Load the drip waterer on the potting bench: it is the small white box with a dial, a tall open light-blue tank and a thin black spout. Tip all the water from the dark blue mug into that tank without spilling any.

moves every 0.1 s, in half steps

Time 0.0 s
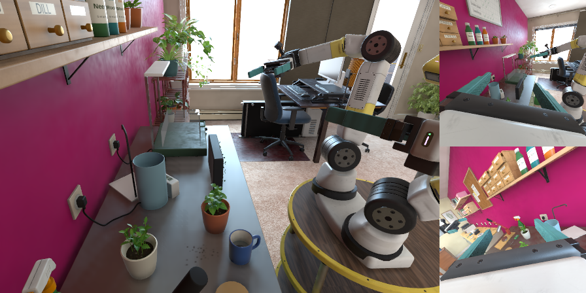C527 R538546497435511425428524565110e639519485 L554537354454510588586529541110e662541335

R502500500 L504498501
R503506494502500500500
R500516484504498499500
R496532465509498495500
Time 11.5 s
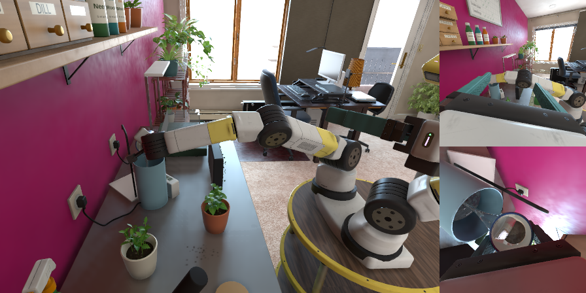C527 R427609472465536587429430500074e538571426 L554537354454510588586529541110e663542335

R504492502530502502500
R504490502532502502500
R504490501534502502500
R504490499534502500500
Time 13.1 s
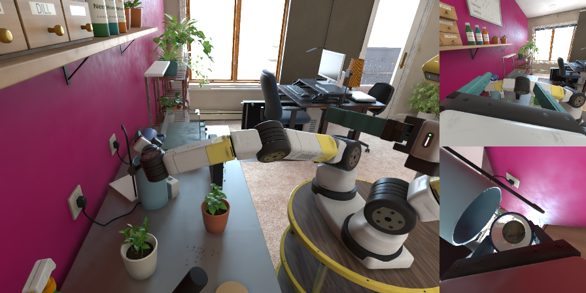C527 R427606472466517592429431487074e537581420 L554537354455510588587529541110e663542335

R511498493454498496500
R520502482450498496500
R541498465448496495500
R561492445450496496500
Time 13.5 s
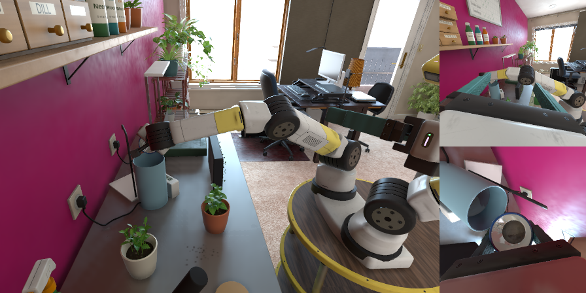C527 R433607466465551579427433511074e542564426 L554537354455510589587529541110e662542335

R577492431454498494500
R584494426458500495500
R584496426462500495500
R586498426466498496500e559436524
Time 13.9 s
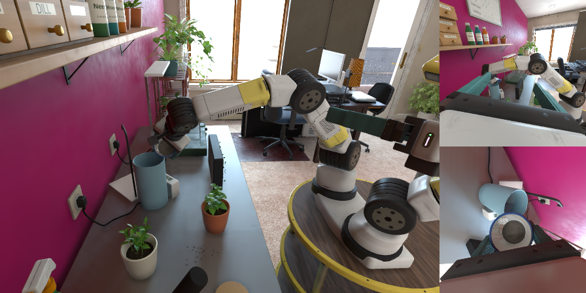C527 R451606449466573559425441529074e557544430 L554537354455510589587529541110e662542335

R586500426470498496500
R586502426470500496500
R584506426472500496500
R584508428472500496500
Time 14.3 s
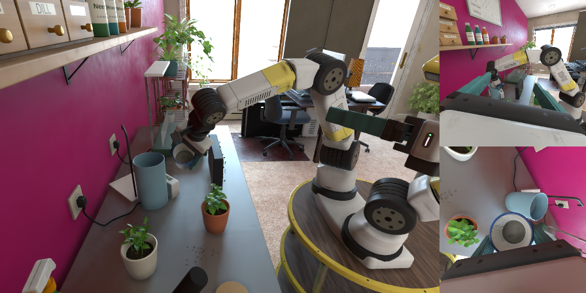C527 R469607432467585541423450540074e571532435 L554537354455510589587529541110e662542335

R584512426472500496500
R586514426474498497500
R584518428474498497500
R582524428474500497500
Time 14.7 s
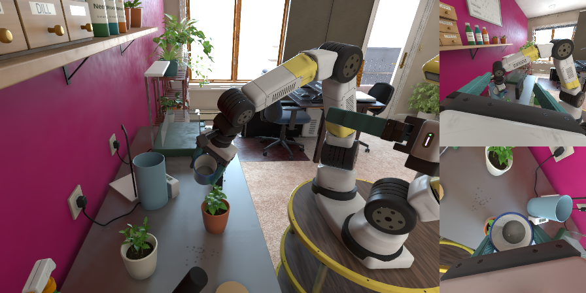C527 R487611416468592523422461548074e583525440 L554537354455510589587529541110e662542335

R582532430474500497500
R579538432472498496500
R575548435472498496500
R568560440472498496500
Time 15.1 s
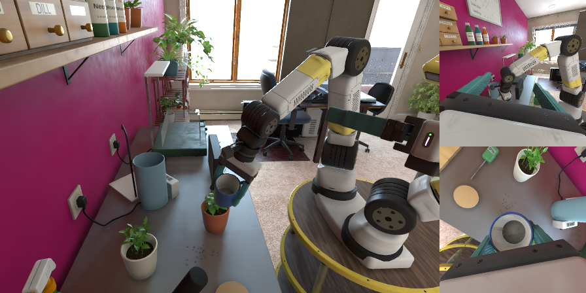C527 R504622400470595504421473554074e590521444 L554537354455510589587529541110e662542335

R559574447470498496500e508498499
R548584458470498496500e502502484
R534594468468498496500e484510480
R523598477468498496500
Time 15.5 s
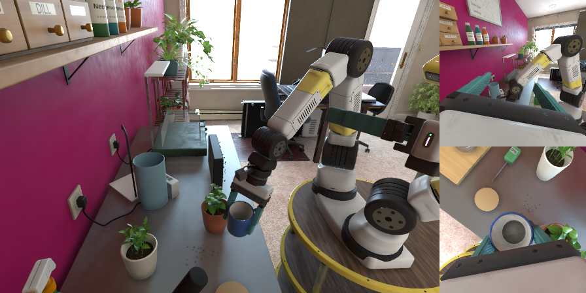C527 R513641391473594482419488558074e590522442 L554537354454510588586529541110e662541335

R512598487470498498500
R507594493474498499500
R504582499480500497500
R502568500488500498500
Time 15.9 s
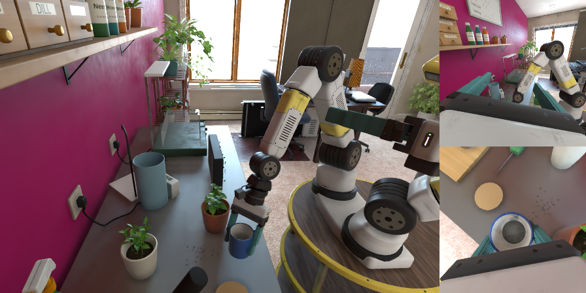C527 R514659389474591467419498558074e573528447 L554537354454510588586529541110e662541335

R500546502494500499500
R500526502
R502510502
hold
